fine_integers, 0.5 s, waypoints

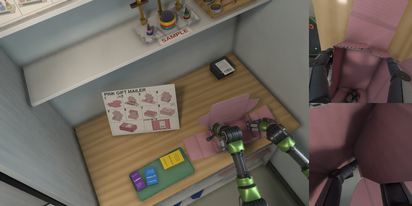R 678 -123 40, 72 28 -64, -16 96 24, 0, tips 0 -6 145, 12 9 146, -12 9 146. L 669 106 77, 9 1 -100, 100 3 9, 126, tips 0 73 146, 12 -70 147, -12 -74 146. Base. Camera 181 512 1411, 55 -13 -83, -42 -90 -14
67764,-12258,4009,-693,22860,3633,0,0,-560,14479,1151,941,14610,-1151,891,14622,66850,10626,7685,21390,22137,1028,12610,0,7285,14612,1152,-7030,14734,-1151,-7354,14643,0,0,0

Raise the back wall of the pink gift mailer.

67767,-12294,3528,-704,22964,3663,40,0,468,14056,1151,-780,13635,-1152,-631,13896,67198,10616,7494,21386,22352,807,10026,0,5854,14956,1152,-6020,15022,-1151,-6069,15015,2,-1,-2
